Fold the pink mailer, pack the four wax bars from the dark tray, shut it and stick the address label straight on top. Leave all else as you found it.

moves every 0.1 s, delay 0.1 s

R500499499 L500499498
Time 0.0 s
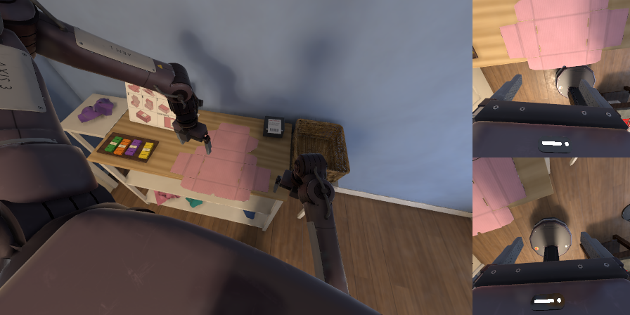C556 R552659310500600500590500457110e553623221 L461640354500600500590500457110e419521316

B502503502
B506511506
R500500499 B511521511
B516531516
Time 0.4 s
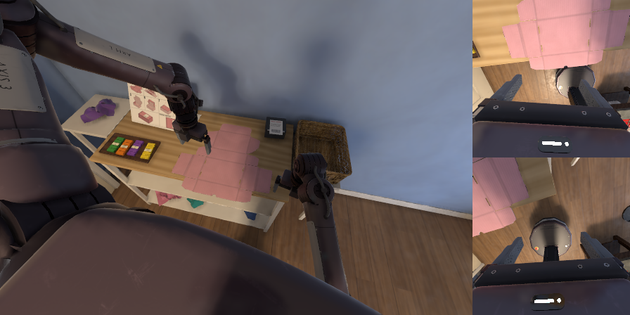C556 R551659311500600500590500457110e551623223 L460639355500600500590500457110e417521318

B520539521
B524546525
L498500500 B526550527
B526552528
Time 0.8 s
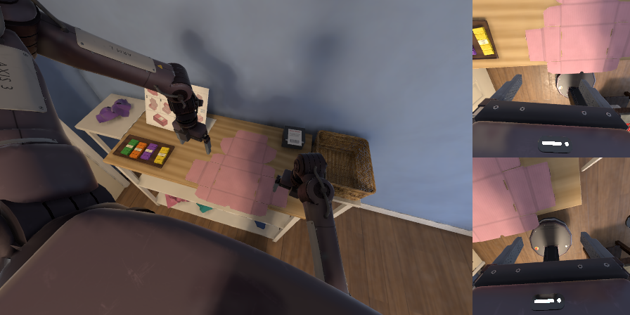C556 R552659310500600500590500457110e552623221 L461640354500600500590500457110e418521316

B526552528
B525549526
B523544524
B519538521
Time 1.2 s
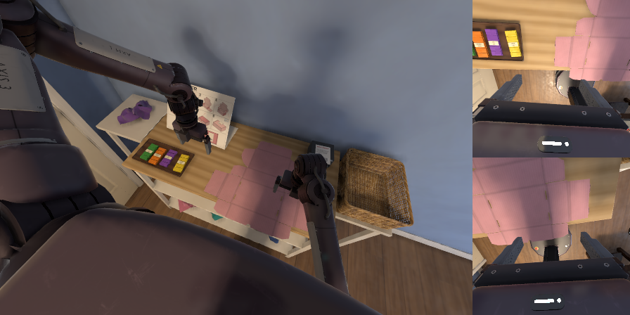C556 R552659309500600500590500457110e554623220 L462640354500600500590500457110e419521315

B515530516
B510520510
B505509505
hold
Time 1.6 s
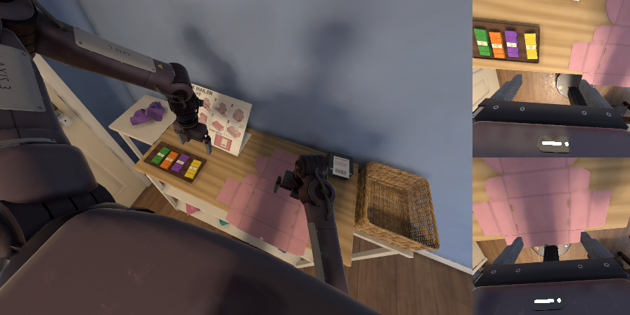C556 R553659308500600499590499457110e554623218 L462640353500600500590499457110e420520314

hold
hold
hold
hold
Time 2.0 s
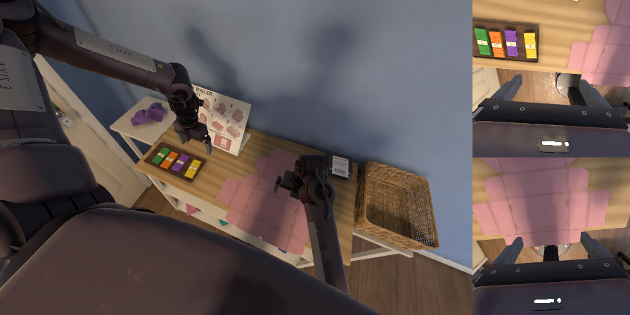C556 R552659310500600500590500457110e552623222 L461639354500600500590500457110e418521316

hold
hold
hold
hold
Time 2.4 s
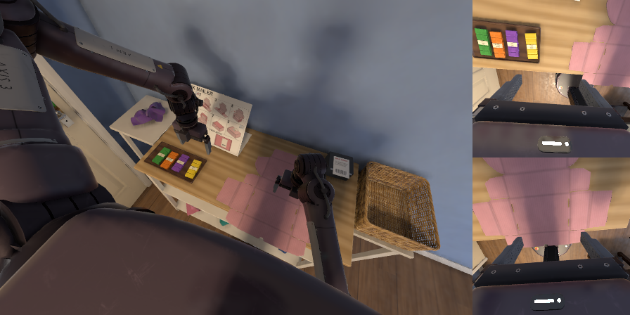C556 R552659310500600500590500457110e553623220 L461640354500600500590500457110e419521315

hold
R501498501501500499500
R503493509505498497500
R506485520510495494500
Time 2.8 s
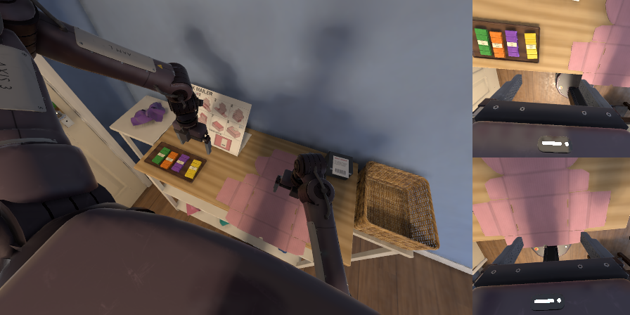C556 R553658312502600503591499458110e554623221 L461640354500600500590500457110e419521316

R509475531516492490500
R509464541522489488500
R504454546526484487500
R494446546528480486500
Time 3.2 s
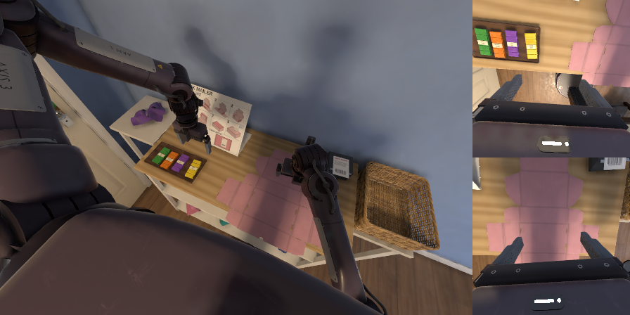C556 R555643329516592535596493474110e566621226 L461640354500600500590500457110e419521316

R483443541529476486500e543483518
R471446531528471487500e548477518
R462456514523466489500e551471515
R458471495516463490500e551466511
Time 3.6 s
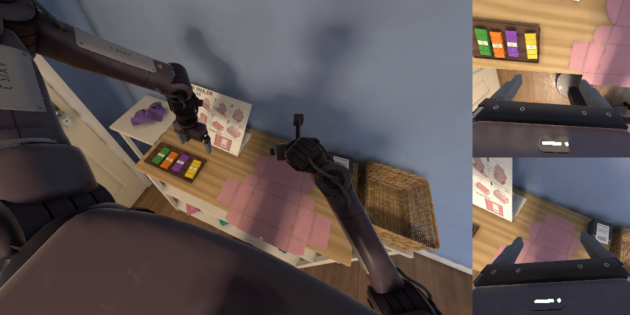C556 R544620343509567573597477510110e588611233 L461640354500600500590500457110e419521315

R461491476507463491500e549462507
R472511458498465492500e546458503
R488526444490469492500e544455498
R506535433482474492500e539455493
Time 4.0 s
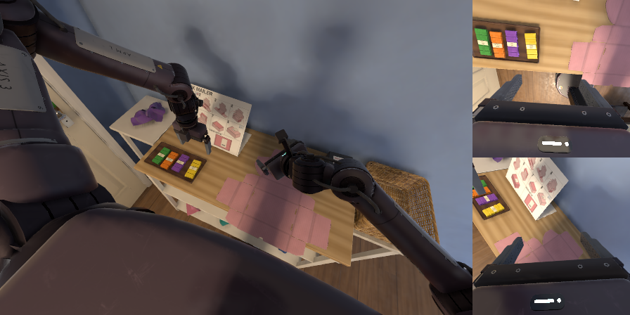C556 R531623327479568570575465556110e608593234 L461640354500600500590500457110e418521315

R522537426477480492500e533456489
R534535423474486492500e527458487
R540529425474492492500e521462486
R540520431475497493500e516469486
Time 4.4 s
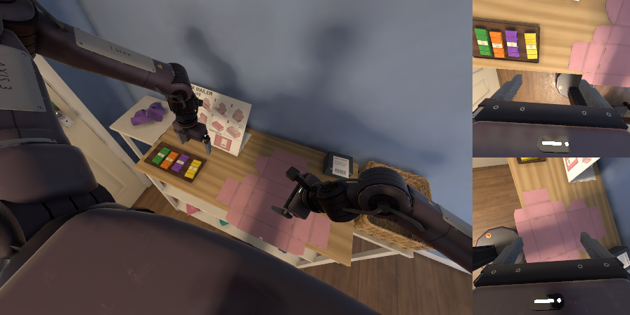C556 R544638296476590536557483580110e621575227 L461640354500600500590500457110e418521316

R536513439477500494500e512475487
R530507450481501495500e508482489
R522503463487501496500e504487493
R513501477492501497500e503492497
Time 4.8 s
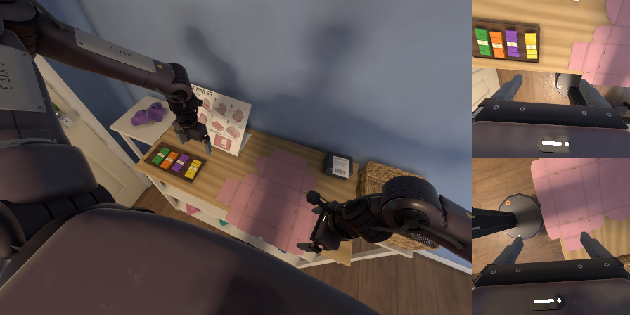C556 R557642274483598511557501582110e625566221 L461640354500600500590500457110e418521316

R505500490
hold
R500500499499500500500
hold
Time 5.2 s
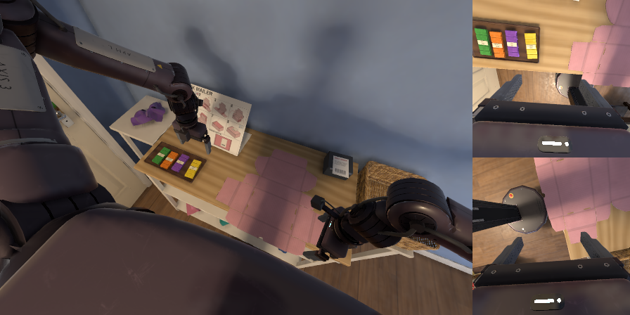C556 R558642272484598507558503582110e625565221 L461640354500600500590500457110e418521316

hold
hold
L499500497500502500500
L497500495499504501500
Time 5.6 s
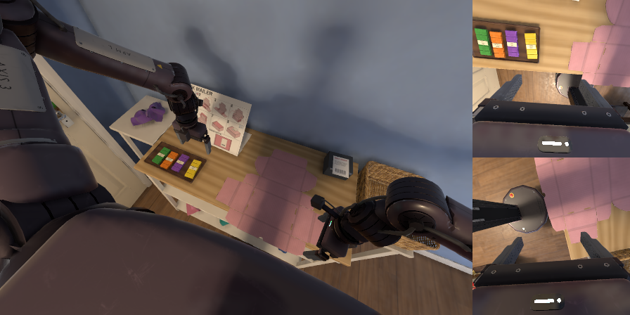C556 R558642272484598507558503582110e625565221 L461640354500600500590500456110e418521316

L495500493499506501500
L494500492499508501500
L492501490499509501500e496502499
L490500490498511501500e496502499
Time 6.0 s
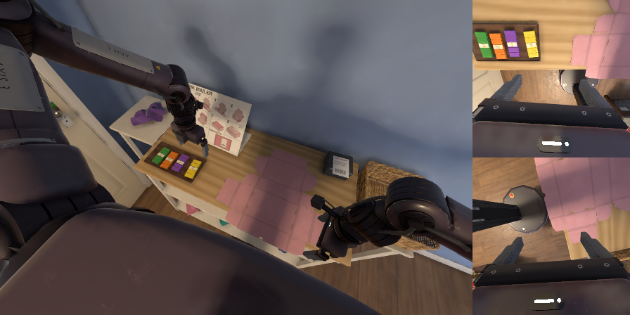C556 R558642272484598507558503582110e625565221 L458640351498600498584500446110e417521315

L485498492499512501500e493501496
L478494499501509501500e487500492
L472491507503504500500e481501487
L471489512504500499500e478503485
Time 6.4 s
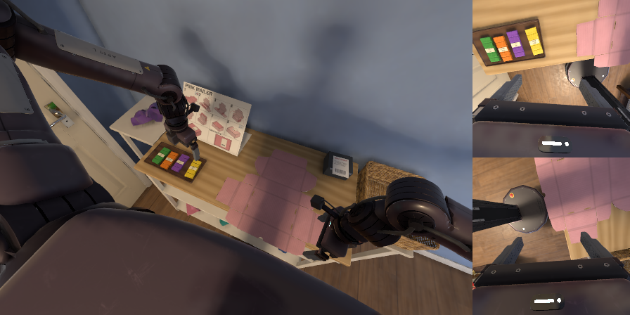C556 R558642272484598507558503582110e625565221 L449638351497600499577502436110e410521310

L470490511505498498500
L471492509505498498500
R500500498 L473496506504499498500e478511483
L476499503503499497500e476519482
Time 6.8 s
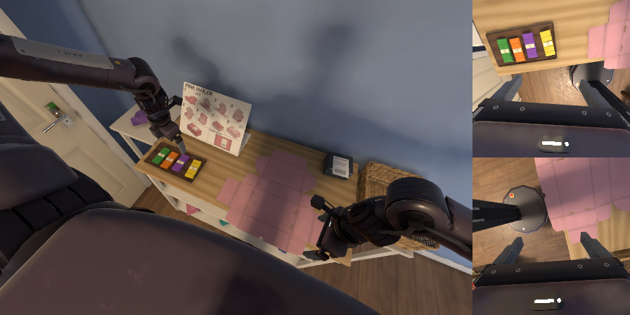C556 R558642272484598507558503582110e625565221 L437636356501600506578503437110e398525302

L481503500502500496500e477522482
L487506497502502495500e480524483
L494510495501504494500e483530486
L503513493501506493500e486534488
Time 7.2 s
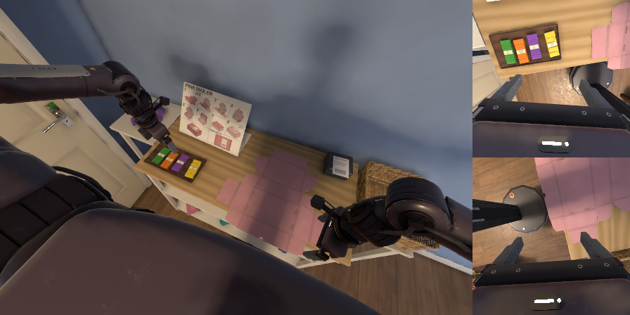C556 R558642272484598507558503582110e626565221 L431639356510599508576498435110e389537294

L512516491501507493500e490537490
L522517491500510492500
Re500500501 L532518491500512492500e499545499
L540517492501514491500e505546503
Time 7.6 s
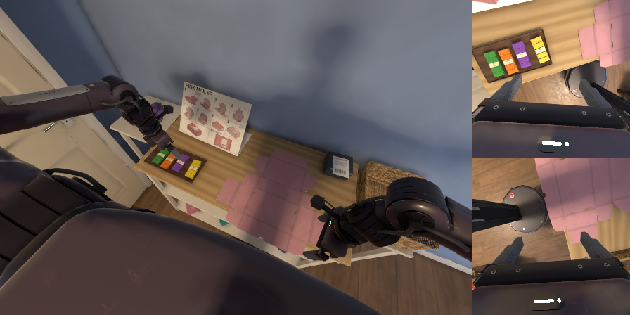C556 R558642272484598507558503582110e626565221 L440647353522597506565489425110e386553291

L551513494502517491500e511545508
L557510493502520491500e517543513
L563505494503521492500e522538517
L563501491502518493500e525531520
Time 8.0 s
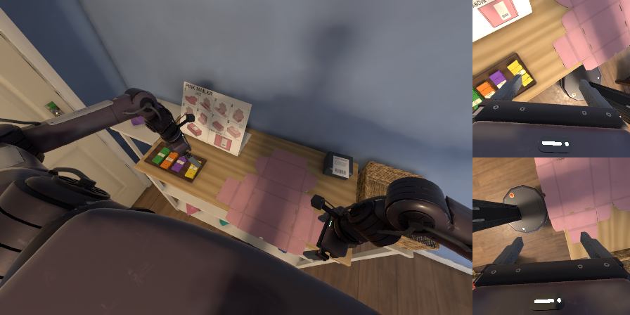C556 R558642272484598507558503582110e626565221 L465652351536593500539485409110e393571296

L560498487500514494500e526522521
L555496485498511495500e526514522
L550493484498511497500e527508523
L547491484499511498500e527503524
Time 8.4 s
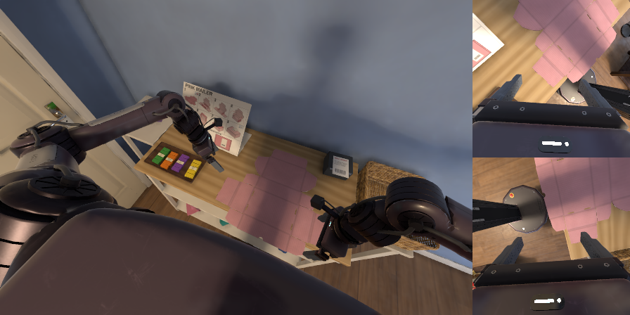C556 R558642272484598507558503582110e625565221 L489651345542590490519481404110e403577305

L544490484500511499500e528500524
L539490485500511500500e529497523
L534489487501511502500e528493522
L529489488502511503500e528491521
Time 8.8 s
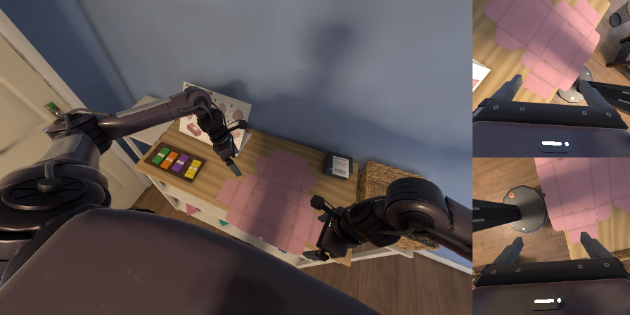C556 R558642272484598507558503582110e625565221 L506646339539591484502481402110e415576315

L524490489503511503500e527489519
L519490491504510504500e525486517
L515490494504509505500e524485515
L512491496505508505500e522484513
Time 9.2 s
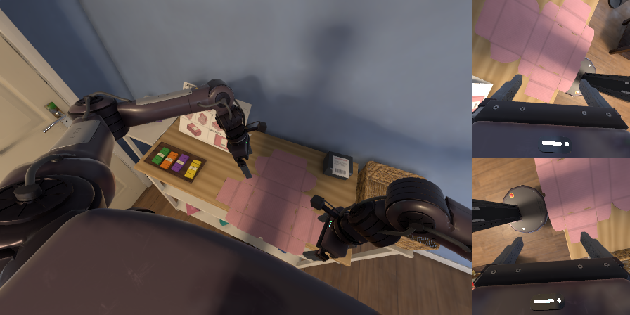C556 R558642272484598507558503582110e625565221 L516642336531594483488486402110e425570322

L510492497505507505500e522483512
L507493498504506505500e519483510
L504493500504506504500e517485508
L502493501504505504500e514487506
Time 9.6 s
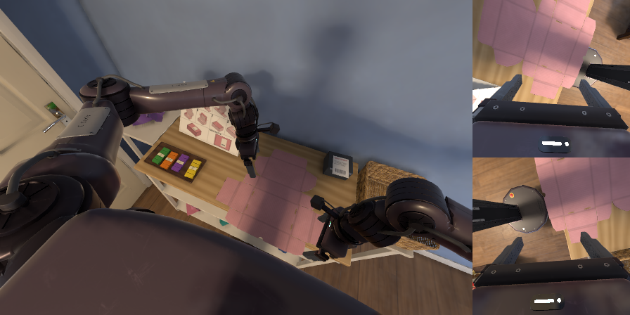C556 R558642272484598507558503582110e625565221 L519639335523597487479492403110e433562326

L501494501504504504500e513488505
L501495501504503503500e511489504
L500496501503502503500e510491503
L500497501502501502500e507493502
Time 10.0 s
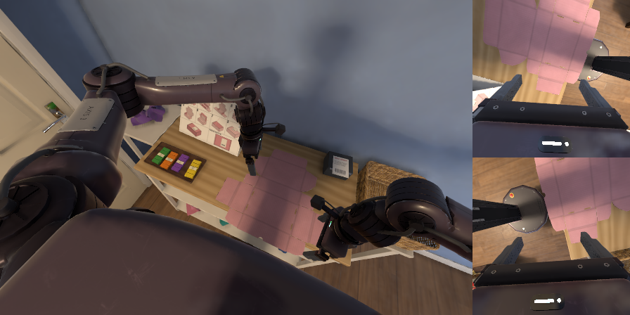C556 R558642272484598507558503582110e625565221 L520637336517598491474496403110e437558328

L500498500501501501500
hold
hold
hold
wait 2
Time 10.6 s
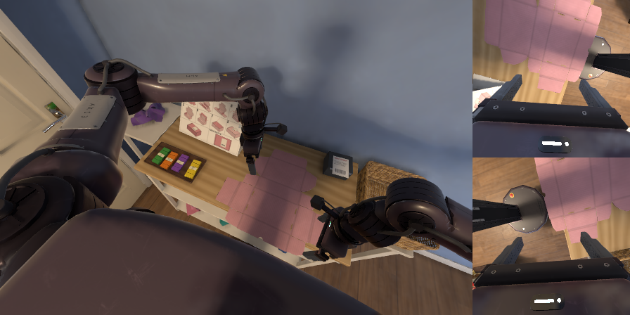C556 R558642271484598507558503582110e625565221 L520637337516598492473497404110e438556328

L498499498
hold
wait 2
R486508500499497497460e494502524 L503504496501490501500e504496502
R473517500498494494460e485501550 L507509493501479501500e508498502
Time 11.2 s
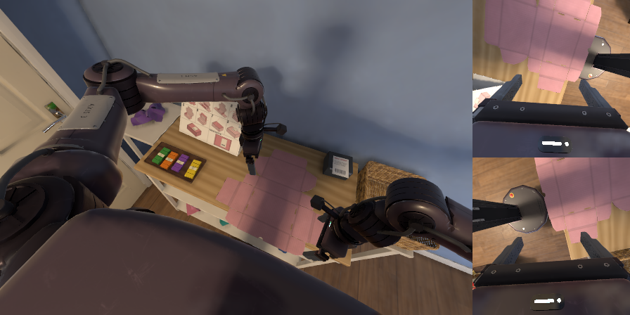C556 R557642272485599507557503582110e624565225 L520637336516598493476497403110e438556328

R463523501497491491460e473498569 L509512491501471501500e509506502
R459526502497490490500e460495576 L510516490501465501500e513513501
R467521501498492492460e461493560 L512517489501462501500e518515500
R478513499498495495460e471493537 L512516487501461501500e522513501
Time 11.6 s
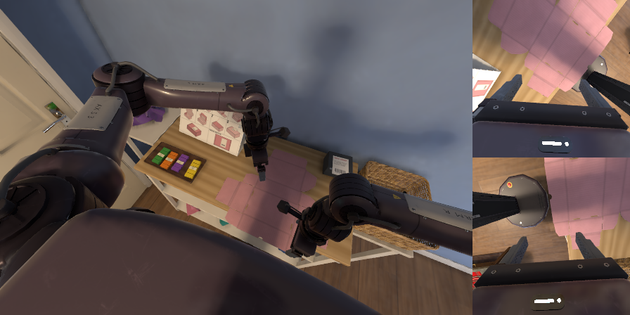C556 R542653272497600501546500589077e610564253 L524644332515599502522498403110e443560328

R490505497499497498460e485495518 L514515486501462501500e526507500
R499501497500499499460 L514514487501465501500e527505500
R502500498500500500460 L511511490501474501500
L506507494500483501500
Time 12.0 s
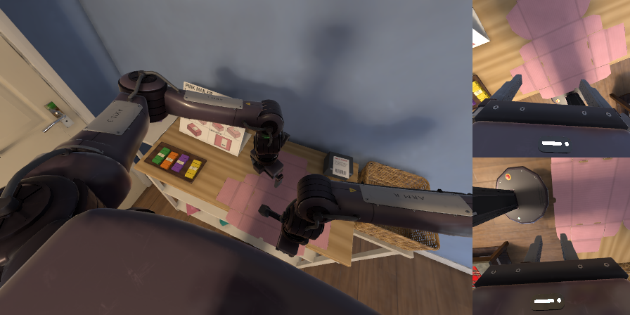C556 R538655272501600500543500590020e605562259 L530650328510599510570500428110e454563328

L502503497500491500500
hold
R498499499
hold
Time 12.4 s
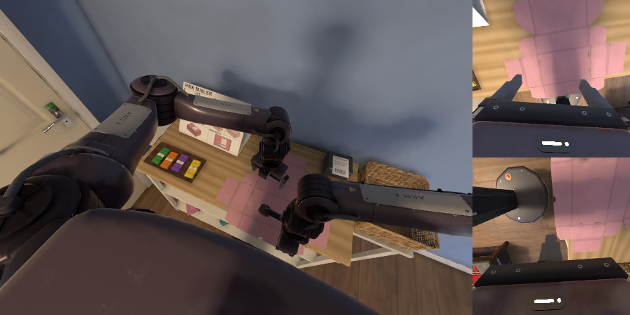C556 R538655272500600500543500590000e605562258 L531652327509599511578500437110e455564328

hold
L500499499
R500499498
L500499500
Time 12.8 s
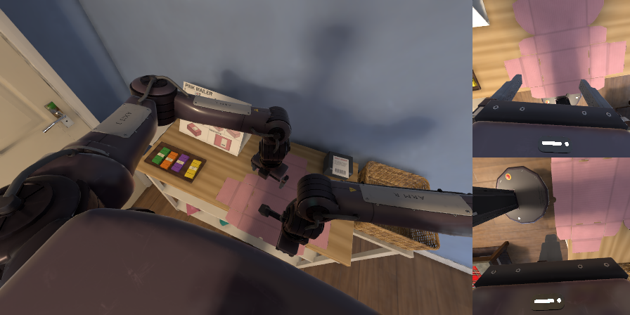C556 R538655272500600500543500590000e605562259 L531652327509599511577500437110e455564328

hold
hold
hold
R500501498 L500501498
R500506498e501506499 L500505499e502505500
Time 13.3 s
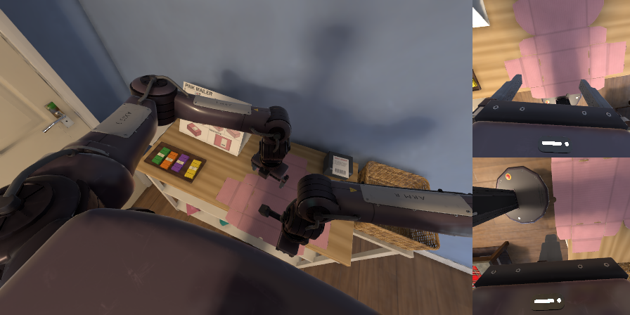C556 R538655272500600500543500590000e605563258 L531652327509599511577500437110e455564328

R500513499e501513499 L500512499e502512500
R500518499e501518499 L500518499e502519500
R499523500e501522499 L499523499e501523500
R499525499e500523499 L499525499e501524499
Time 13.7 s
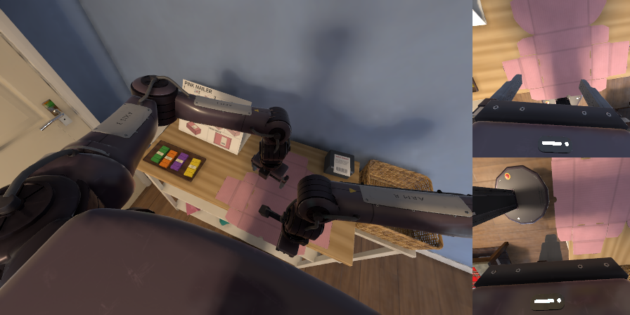C556 R538656272500600500543500590000e605564258 L531652327509599511577500437110e455566328

R499520499e501519499 L499520499e502520500
R499517499e501518499 L500517498e502518500
R499517499e501517499 L500516498e502518500
R500515499e501515499 L500515499e501516500
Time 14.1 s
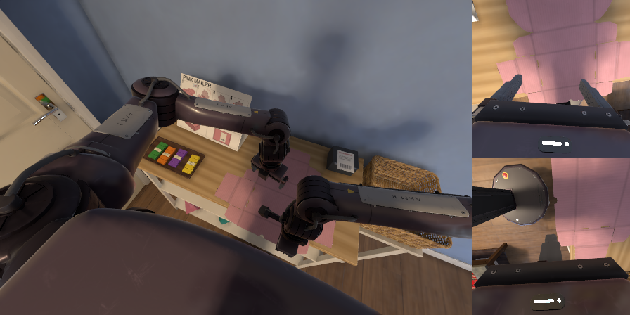C556 R538657272500600500543500590000e605565258 L531654327509599511577500437110e455566328

R500514499e501515499 L500515500e501515500
R500514499e501515499 L499514499e501515500
R499515499e501515500 L499514499e501516500
R499515499e501515500 L499514499e501516500
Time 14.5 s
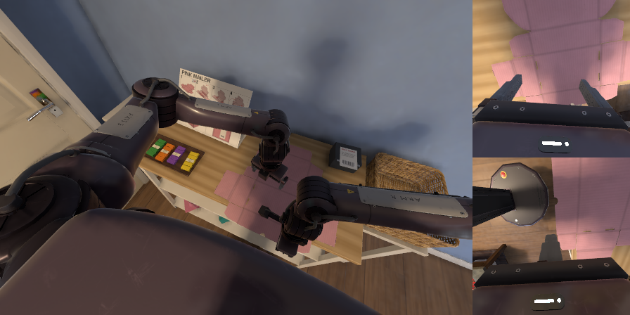C556 R538658272500600500543500590000e605565258 L531654327509599511577500437110e455566328

R499516499e501516500 L499515499e502516500
R500516499e501516499 L500516499e502517500
R500515499e501515499 L500515499e502517500
R500514499e501515499 L500514499e501516500
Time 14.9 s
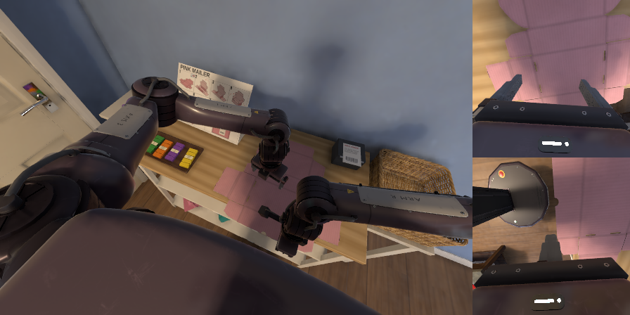C556 R538658272500600500543500590000e605565258 L531654327509599511577500437110e455566328

R499514499e501515500 L499514499e501516500
R499512499e501514500 L499512499e501515501
Re502509500 Le501509501
hold
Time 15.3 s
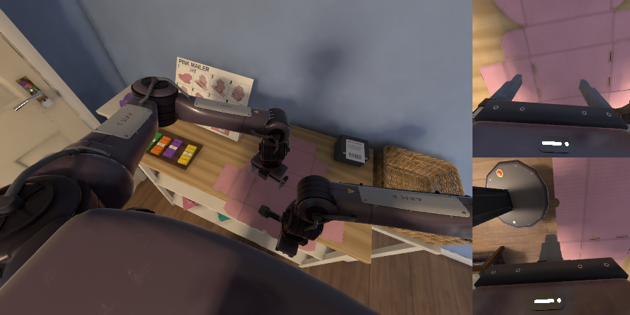C556 R538656272500600500543500590000e606563258 L531652327509599511577500437110e455564328

L500499499
hold
hold
R499512498509500496500e491498509 L499511499
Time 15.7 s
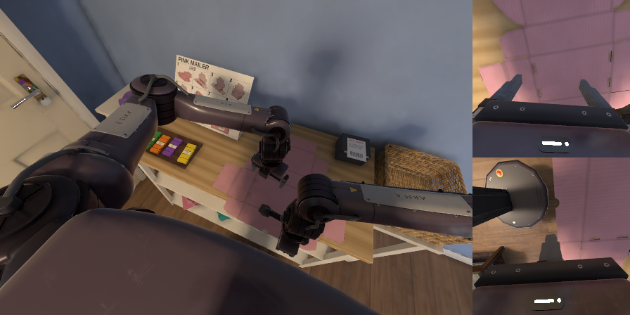C556 R538655272500600500543500590000e606563259 L531652327509599511577500437110e455564328

R498525496519500491500e478506519 L499524499
R498535495526500487500e462526524 L499534499
R498539496529500487500e449542521 L499538499
R498535502522499492500e465538507 L499536499
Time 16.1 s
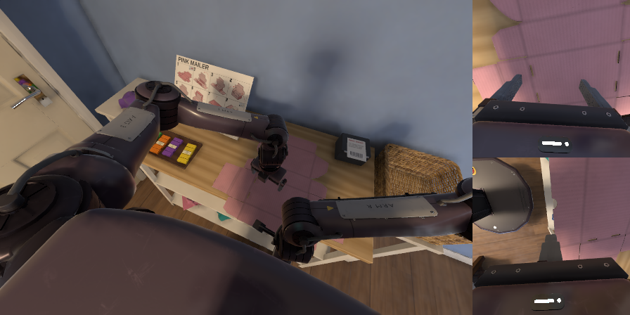C556 R538667271515595528541468586000e590573268 L531663327508599511577500437110e457570327

R501529507511499496500e488521498 L499530499
R505521506 L501521499
R503513504501500500500 L501512499
R501506502 L500509499500500500500
